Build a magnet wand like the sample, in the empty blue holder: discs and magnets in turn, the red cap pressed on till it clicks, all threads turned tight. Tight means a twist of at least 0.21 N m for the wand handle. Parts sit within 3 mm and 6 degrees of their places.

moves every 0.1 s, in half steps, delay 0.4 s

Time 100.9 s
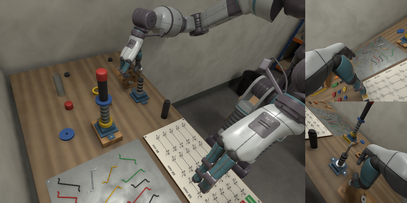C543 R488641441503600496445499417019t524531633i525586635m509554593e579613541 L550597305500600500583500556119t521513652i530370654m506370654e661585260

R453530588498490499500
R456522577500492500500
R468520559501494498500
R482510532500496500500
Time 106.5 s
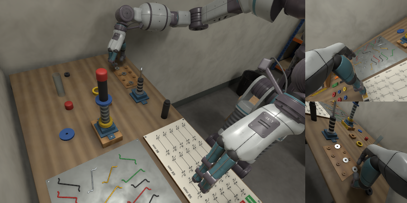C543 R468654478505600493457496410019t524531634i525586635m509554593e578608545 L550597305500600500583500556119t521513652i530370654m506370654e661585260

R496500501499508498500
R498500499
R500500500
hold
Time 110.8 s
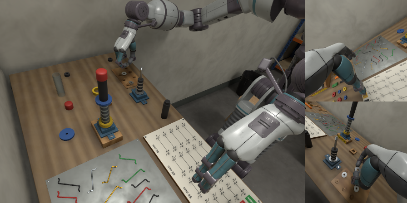C543 R483635449510599491440498420009t524536633i527575636m509556579e577608544 L550597305500600500583500556119t521513652i530370654m506370654e661585260

R528460454
R516478473
R507492490
Rt502510496i501490496
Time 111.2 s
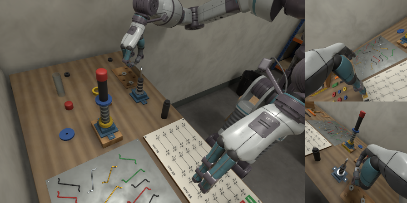C543 R493622434510599492440500420009t524537633i528575636m509556579e569606542 L550597305500600500583500556119t521513652i530370654m506370654e661585260

R499500502t501507497i500494497
Rt501506498i500495498
hold
hold
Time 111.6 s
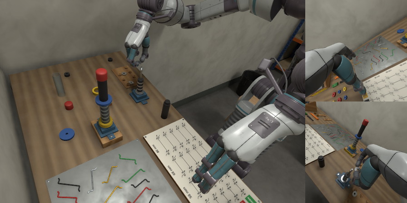C543 R497617427511599492440500420009t524537633i528575636m509556579e564604541 L550597305500600500583500556119t521513652i530370654m506370654e661585260

R514504489
R525508480
R522512483
R509514492e508514494
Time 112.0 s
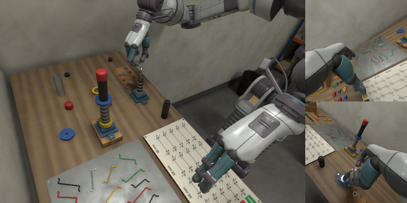C543 R496617427511599492440500420009t524536634i527576636m509556579e564605541 L550597305500600500583500556119t521513652i530370654m506370654e661585260

R501522498
R499532502
R499552502
R500568500
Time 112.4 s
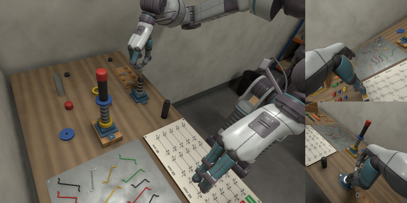C543 R500618424511599492440500420009t524536634i527576636m509556579e565606540 L550597305500600500583500556119t521513652i530370654m506370654e661585260

R500560500
R500540500
R500520500t501506497i501493497
Rt501505498i501495498
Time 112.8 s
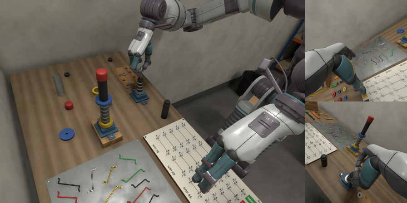C543 R500623424511599492440500420009t524537634i527575636m509556579e568609539 L550597305500600500583500556119t521513652i530370654m506370654e661585260

Ri501495497
hold
Rt500504498i500496498
Rt500501500i500499500
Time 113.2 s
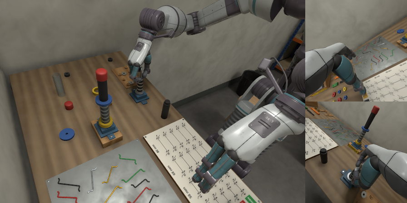C543 R500634424511599492441500420008t524537634i527575636m509556579e573612539 L550597305500600500583500556119t521513652i530370654m506370654e661585260

Rt500499500i500500501
Ri500501500
Rt500499500i500502500
R500500500t500498500
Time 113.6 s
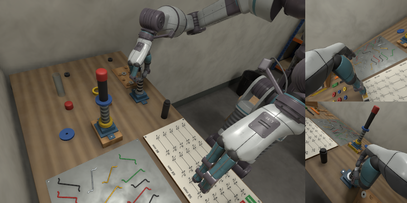C543 R500635424511599492440500420009t525537633i527575635m509556579e573612539 L550597305500600500583500556119t521513652i530370654m506370654e661585260

Rt500496500i500503500
Rt500494501i499508500m500499505
Rt500495500i499508499m500500507
Rt500498500m500500507
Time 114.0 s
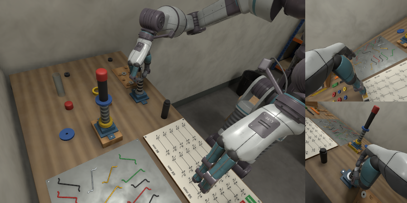C543 R500635424511599492440500420010t525536633i527576636m509556579e573612539 L550597305500600500583500556119t521513652i530370654m506370654e661585260

Rm500500507
Rt500501500m500499506
Rm500499505
hold
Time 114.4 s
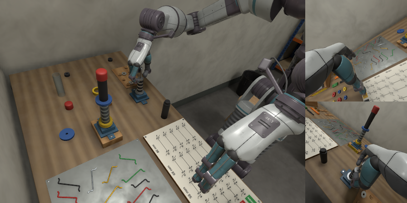C543 R500635424511599492440500420017t525531634i526582636m509555582e573612539 L550597305500600500583500556119t521513652i530370654m506370654e661585260

hold
R497500503
R489498507
R469498520500502500500
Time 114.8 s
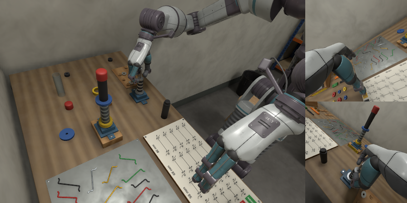C543 R500635424511599492440500420019t524530633i526586635m509554591e573612539 L550597305500600500583500556119t521513652i530370654m506370654e661585260

R445500532498506499500
R420508537497514497500e488502490
R404518536495522496500
R399524533495526496500
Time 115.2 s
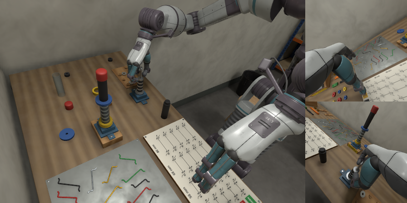C543 R499634425511599492440500420019t524531633i526586635m509554592e572611539 L550597305500600500583500556119t521513652i530370654m506370654e661585260

R396526534495526496500
R396524534494528498500
R396526534494528498500
R398526535494528498500
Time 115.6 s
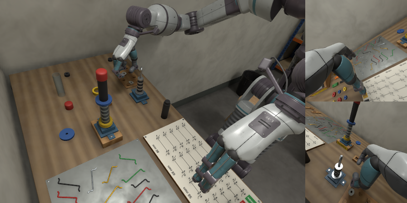C543 R481637433512598487432499427019t524531633i526586635m509554592e570611538 L550597305500600500583500556119t521513652i530370654m506370654e661585260

R396524534494528498500
R396526534494528498500
R398526535494528498500
R398526535494528498500e464512454
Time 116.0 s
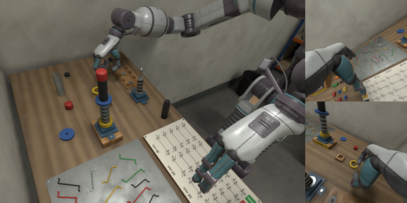C543 R460642440513597481419499442019t524531633i526586635m509554592e564613532 L550597305500600500583500556119t521513652i530370654m506370654e661585260

R396524534494528498500
R397526532496528499500
R399524531496528499500
R412522528496524501500
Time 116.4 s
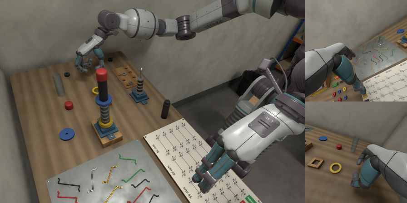C543 R441647446512596475410499457019t524531633i526586635m509554592e557615525 L550597305500600500583500556119t521513652i530370654m506370654e661585260

R432518524498520501500
R463510514499512502500
R487502502
hold
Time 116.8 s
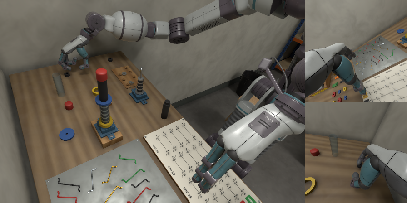C543 R417653454508594468403501477019t524531633i526586635m509554592e547615515 L550597305500600500583500556119t521513652i530370654m506370654e661585260

hold
hold
hold
hold
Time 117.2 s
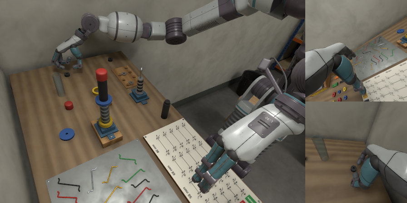C543 R410655457506594466401500483019t524531633i526586635m509554592e542614510 L550597305500600500583500556119t521513652i530370654m506370654e661585260

R491508489
R486518477
R488524478
R493526488
R497524495
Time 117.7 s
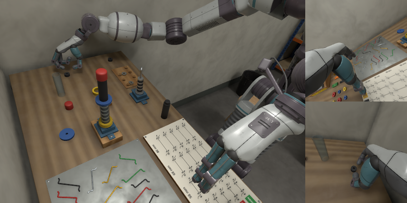C543 R410655456505594466401500484019t524531633i526586635m509554592e542614510 L550597305500600500583500556119t521513652i530370654m506370654e661585260

R500524500
hold
R500504500
hold
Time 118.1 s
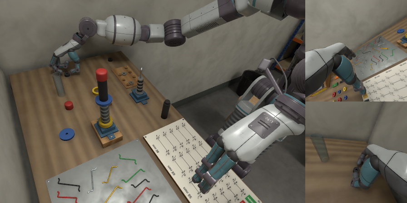C543 R408659453506594466401500484019t524531633i526586635m509554592e540615506 L550597305500600500583500556119t521513652i530370654m506370654e661585260

hold
R500502500t500503500i500497500
Rt499505500i500495500
hold
Ri500495500
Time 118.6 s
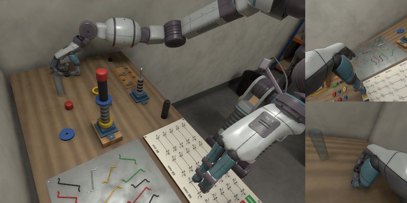C543 R408662453505594466401500484019t525531633i526586635m509554592e541616505 L550597305500600500583500556119t521513652i530370654m506370654e661585260

Ri501496500
Rt500502500i501495500
Rt500499500i500499500
Rt500501499i500498499m500500498
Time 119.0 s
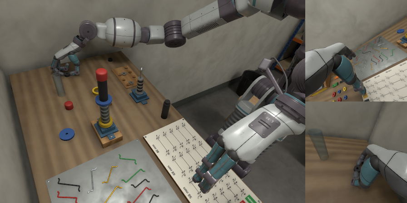C543 R408662453506594466401500484013t524535633i526581635m509554592e541616505 L550597305500600500583500556119t521513652i530370654m506370654e661585260

Rt500503498i500497497m500499496
Ri501497498
R500496500t501504499i501496499m500500496
R500486500t500502500i500497500m500500496
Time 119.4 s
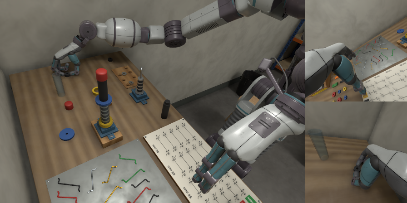C543 R408662453505594466401500484011t524535633i526578636m509554592e541616505 L550597305500600500583500556119t521513652i530370654m506370654e661585260

R514472496500496500500t500501500m500500496
R541460487500490500500m500501497
R570454481500484500500
R588452476500478500500
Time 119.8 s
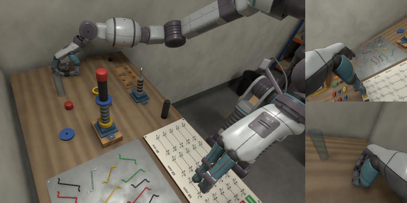C543 R408661453506594466401500484009t524536632i527578635m509554587e541616505 L550597305500600500583500556119t521513652i530370654m506370654e661585260

R598452473499474498500t501502500m500501499
R600454471499474498500i501496498m500501498
R600454471499474498500t501503499i501495498m500501497
R600454471499472498500t500504498m500500497
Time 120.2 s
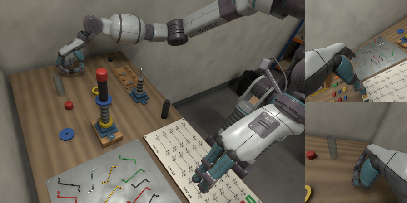C543 R416654450507594467403500478010t524536633i526578635m509554584e545616511 L549597305500600500583500556119t521513652i530370654m506370654e661585260

R600452471499472498500t500505498
R602454472499474498500
R602454472499474498500t501505499i501494498m500500499
R600454471499472496500
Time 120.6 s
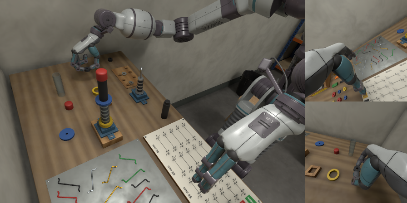C543 R439643444513594469409499459011t525536633i526577635m509556581e554616521 L550597305500600500583500556119t521513652i530370654m506370654e661585260

R600452471499472496500e518492522
R600452471499474498500e520494518
R600454471499474498500e518492518
R600454471501474498500e511490518
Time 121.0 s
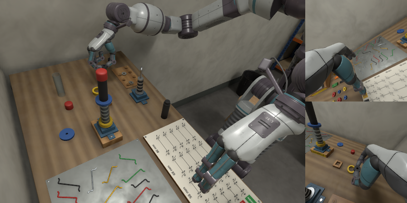C543 R461634438518594472418499443010t524536633i527577635m509555579e561614529 L550597305500600500583500556119t521513652i530370654m506370654e661585260

R593458473501476498500
R580464478499478498500
R553472484499484496500
R525488493
